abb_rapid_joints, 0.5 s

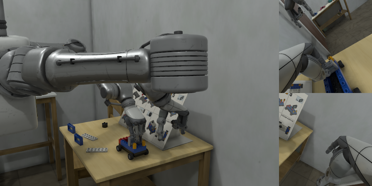R joints 66 85 -69 128 -125 62 -101, 522 -287 195, 2 9 -100, 99 -14 0, 56, tips 11 2 134, 16 100 136, 7 47 80, -11 43 71. L joints 81 41 -101 110 80 -22 -5, 544 -34 73, 1 -7 -100, 1 100 -7, 0, tips 17 -42 134, 18 -58 135, 7 -49 68, -11 -47 60. Torso joints 712. Base. Camera -83 -928 566, 57 78 -25, 81 -59 0
T_ROB_R: MoveAbsJ [65.6,85.4,-69.2,127.6,-124.9,62.4,-101.1], vmax, fine, tool0;
T_ROB_R: g_MoveTo 55.5;
T_ROB_R: Set_thumb [10.6,1.8,134.1];
T_ROB_R: Set_index [16.5,99.8,135.7];
T_ROB_R: Set_middle [6.7,47.2,80.0];
T_ROB_R: Set_ring [-10.9,43.4,71.0];
T_ROB_L: MoveAbsJ [80.8,41.0,-100.6,110.0,80.3,-21.5,-4.9], vmax, fine, tool0;
T_ROB_L: g_MoveTo 0.0;
T_ROB_L: Set_thumb [17.2,-42.3,133.5];
T_ROB_L: Set_index [18.1,-58.5,135.0];
T_ROB_L: Set_middle [6.8,-48.6,67.7];
T_ROB_L: Set_ring [-11.2,-46.5,59.9];
Set_torso [711.8];
Set_base [0.0,0.0,0.0];

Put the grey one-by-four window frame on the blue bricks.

T_ROB_R: MoveAbsJ [65.5,85.3,-69.2,127.6,-125.1,62.4,-101.0], vmax, fine, tool0;
T_ROB_R: g_MoveTo 55.3;
T_ROB_R: Set_thumb [10.6,1.9,134.2];
T_ROB_R: Set_middle [6.7,47.2,80.1];
T_ROB_R: Set_ring [-10.9,43.5,70.7];
T_ROB_L: MoveAbsJ [83.6,42.2,-100.9,111.8,82.5,-21.5,-4.5], vmax, fine, tool0;
T_ROB_L: g_MoveTo 15.3;
T_ROB_L: Set_thumb [14.8,-27.3,133.5];
T_ROB_L: Set_index [15.9,-73.3,134.8];
T_ROB_L: Set_middle [6.9,-47.3,76.3];
T_ROB_L: Set_ring [-11.1,-45.2,66.6];
Set_torso [712.9];
Set_base [0.0,-0.1,0.0];
